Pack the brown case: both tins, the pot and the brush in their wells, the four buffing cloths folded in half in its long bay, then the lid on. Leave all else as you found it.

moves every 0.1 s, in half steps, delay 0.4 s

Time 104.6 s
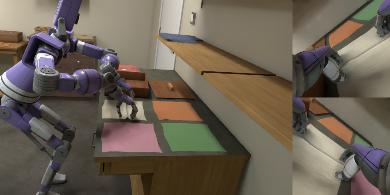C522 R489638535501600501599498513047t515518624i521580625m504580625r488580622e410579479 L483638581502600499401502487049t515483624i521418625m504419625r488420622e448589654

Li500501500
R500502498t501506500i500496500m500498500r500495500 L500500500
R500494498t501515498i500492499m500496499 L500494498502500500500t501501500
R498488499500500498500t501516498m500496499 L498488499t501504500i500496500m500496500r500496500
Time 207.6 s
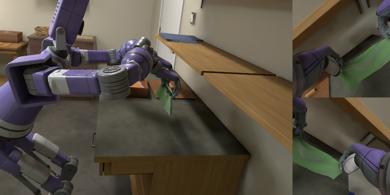C522 R540592506519598501598481505000t517547620i521561625m504560625r487556622e483558433 L538591553519598501402519494000t518451620i522439625m504444623r488445622e462579605

B499522500
B499525500
B499528500
B499531500
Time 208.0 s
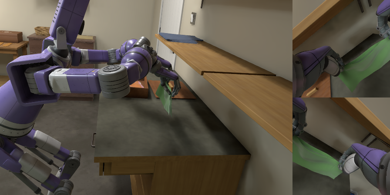C522 R540592510519598501598481505000t517547620i521561625m504560625r487556622e483558436 L537592557519598501402519494000t518451620i522439625m504444623r488445622e461579608

B499533500
B499535500
B499537500
B499538500
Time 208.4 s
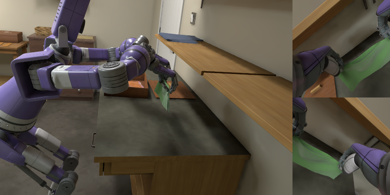C522 R538592520519598501598481505000t517547620i521561625m504560625r487556622e481558446 L536591566519598501402519494000t518451620i522439625m504444623r488445622e459579619

B499538500
B499539500
B499537500
B499536500
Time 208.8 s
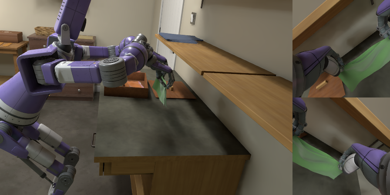C522 R536592537519598501598481505000t517547620i521561625m504560625r487556622e479558461 L533591583519598501402519494000t518451620i522439625m504444623r488445622e457579634

B498534500
B498533500
R500500500 B499530500
B500527500
